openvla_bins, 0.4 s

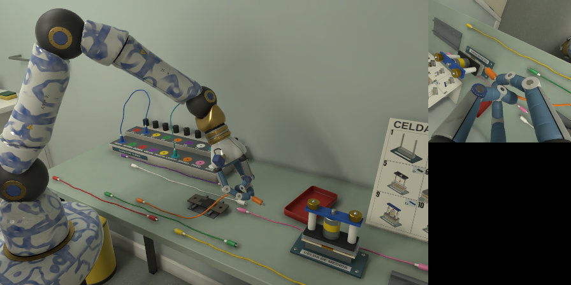R 82 127 843, 45 89 4, -63 28 73, 8, tips 0 22 118, 7 -2 141, -7 -2 141. Base. Camera 626, -5 -91 -41

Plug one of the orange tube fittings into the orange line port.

65 98 152 155 130 159 18 128 128 128 128 128 128 128 128 128 128 128 128
